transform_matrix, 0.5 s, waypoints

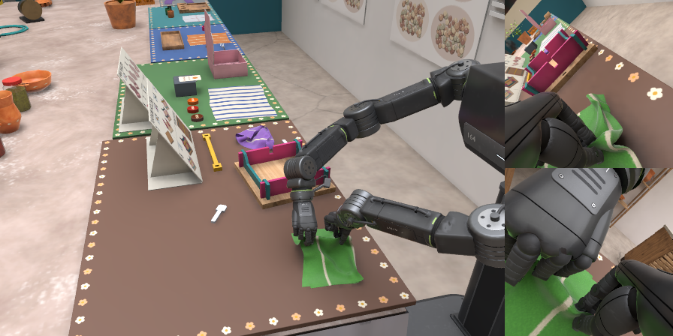R 599 -20 57, 0 0 -100, 15 99 0, 0, tips 13 28 105, 21 38 104, 6 40 105, -9 36 47, -18 35 43. L 508 -13 57, 0 0 -100, -3 100 0, 0, tips 11 -28 105, 15 -40 104, 5 -40 105, -8 -36 47, -18 -35 42. Base. Camera 929 833 851, -17 -84 -52, -98 22 -2
right matrix: -0.989 0.146 -0.002 0.599 0.146 0.989 0.002 -0.020 0.002 0.002 -1.000 0.057; gripper: 0.000; thumb: 0.013 0.028 0.105; index: 0.021 0.038 0.104; middle: 0.006 0.040 0.105; ring: -0.009 0.036 0.047; little: -0.018 0.035 0.043
left matrix: -0.999 -0.032 -0.002 0.508 -0.032 0.999 -0.002 -0.013 0.002 -0.002 -1.000 0.057; gripper: 0.000; thumb: 0.011 -0.028 0.105; index: 0.015 -0.040 0.104; middle: 0.005 -0.040 0.105; ring: -0.008 -0.036 0.047; little: -0.018 -0.035 0.042
base: 0.000 0.000 0.000

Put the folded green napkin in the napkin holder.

right matrix: -0.994 0.106 -0.006 0.582 0.106 0.994 0.002 -0.021 0.006 0.002 -1.000 0.190; thumb: 0.015 0.055 0.094; index: 0.016 0.029 0.099; middle: 0.003 0.029 0.098; ring: -0.009 0.035 0.047
left matrix: -0.998 -0.064 -0.009 0.491 -0.064 0.998 -0.002 -0.017 0.009 -0.001 -1.000 0.189; thumb: 0.015 -0.055 0.094; index: 0.017 -0.030 0.100; middle: 0.004 -0.032 0.100; ring: -0.009 -0.035 0.047; little: -0.018 -0.035 0.043
